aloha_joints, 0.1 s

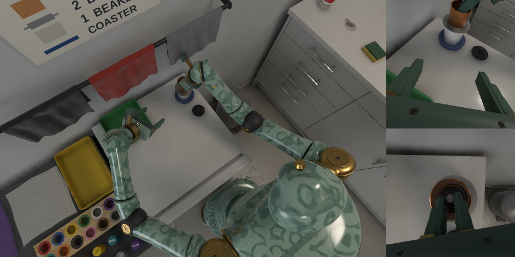R joints 80 -14 -12 61 141 124 142, 712 -47 982, 45 12 -88, 26 -97 0, 12. L joints 75 38 -39 84 119 -86 -10, 644 154 1009, 31 -76 -57, -93 -38 1, 80. Torso joints 230. Base. Camera 299 198 1795, 25 -18 -95, -57 -82 0
[1.311, 0.657, -0.683, 1.463, 2.085, -1.504, -0.179, 0.73, 1.389, -0.240, -0.218, 1.057, 2.456, 2.168, 2.487, 0.11, 0.230, 0.000, 0.000, 0.000]

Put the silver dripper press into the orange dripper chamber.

[1.311, 0.657, -0.683, 1.463, 2.085, -1.503, -0.179, 0.73, 1.390, -0.239, -0.218, 1.057, 2.456, 2.170, 2.485, 0.25, 0.230, 0.000, 0.000, 0.000]
